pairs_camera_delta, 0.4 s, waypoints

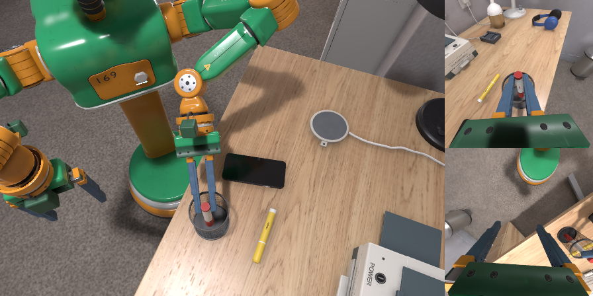R -268 106 541, 2 46 89, 92 -35 16, 80. L -32 109 561, 11 99 11, -99 11 -3, 17. Camera 672, -3 -47 -88

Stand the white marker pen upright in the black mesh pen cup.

R: position x=+0 y=+0 z=+0 | L: position x=+1 y=+0 z=+1 rotation rx=+0.5 ry=+0.0 rz=+0.0 grip=+32
